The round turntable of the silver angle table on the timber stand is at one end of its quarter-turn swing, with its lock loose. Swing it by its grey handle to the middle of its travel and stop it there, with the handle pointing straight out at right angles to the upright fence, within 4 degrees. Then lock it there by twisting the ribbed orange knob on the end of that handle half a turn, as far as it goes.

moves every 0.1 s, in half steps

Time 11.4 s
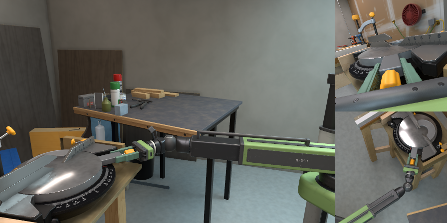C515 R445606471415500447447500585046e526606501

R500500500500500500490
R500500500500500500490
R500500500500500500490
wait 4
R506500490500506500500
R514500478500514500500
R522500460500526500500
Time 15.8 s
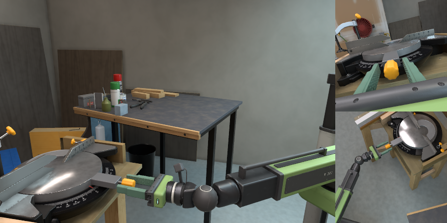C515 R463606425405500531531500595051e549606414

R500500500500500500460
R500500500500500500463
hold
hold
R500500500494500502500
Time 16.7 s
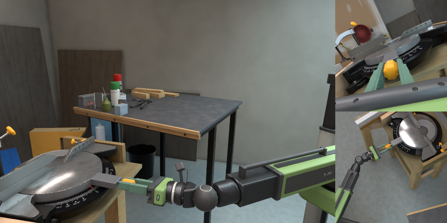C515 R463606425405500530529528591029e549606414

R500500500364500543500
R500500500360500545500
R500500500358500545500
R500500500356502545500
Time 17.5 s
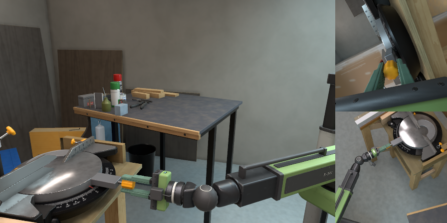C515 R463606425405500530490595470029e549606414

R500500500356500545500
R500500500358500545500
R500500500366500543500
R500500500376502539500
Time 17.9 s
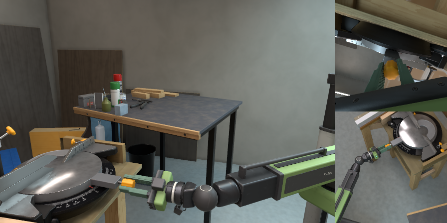C515 R463606425405500530473542413029e549606414

R500500500400502533500
R500500500424502525500
R500500500456502514500
R500500500478502508500
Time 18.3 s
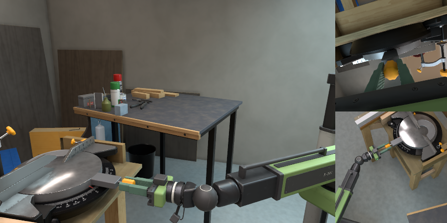C515 R463606425405500530470494405029e549606414

hold
hold
hold
hold
R500498500498502502515
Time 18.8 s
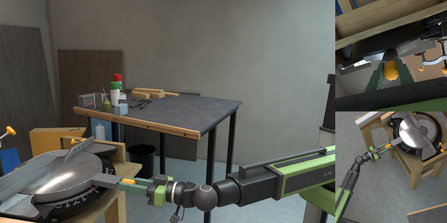C515 R463606425405500530470491405029e550606414

hold
hold
hold
R512500496500500500540
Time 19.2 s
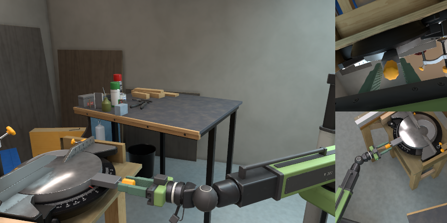C515 R463606425405500531469490405044e549606414

R534500490500500500540
R566500479500500500540
R594498471500500500538
R604500467
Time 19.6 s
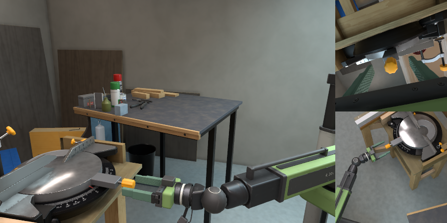C515 R471606422405500531469490405084e557606412

R598500471
R572500477
R542500486
hold
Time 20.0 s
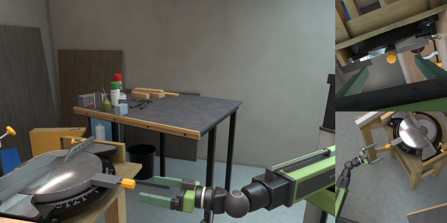C515 R484606418405500531469490405110e570606410

hold
hold
hold
hold
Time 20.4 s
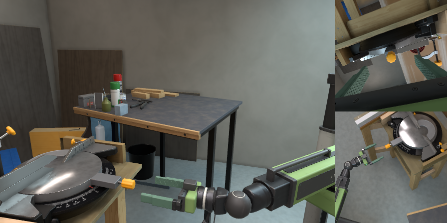C515 R485606418405500531469490405110e570606409

hold
hold
hold
hold
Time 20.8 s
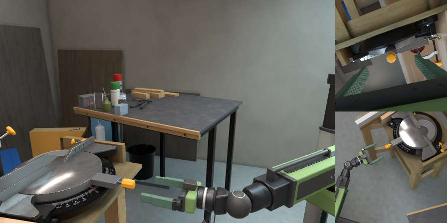C515 R485606418405500531469490405110e570606409

done
